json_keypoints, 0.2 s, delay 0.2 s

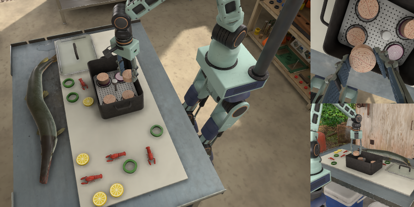R 464 -35 167, 0 1 -100, 62 -79 -1, 52. Base. Camera 609 697 957, -21 -56 -81, -94 33 1
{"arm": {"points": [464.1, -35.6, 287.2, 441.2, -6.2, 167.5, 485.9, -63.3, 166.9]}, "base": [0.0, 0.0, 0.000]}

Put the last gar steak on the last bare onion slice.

{"arm": {"points": [475.5, -129.9, 280.5, 454.4, -102.0, 160.4, 496.7, -158.5, 160.6]}, "base": [-0.1, -0.1, 0.000]}
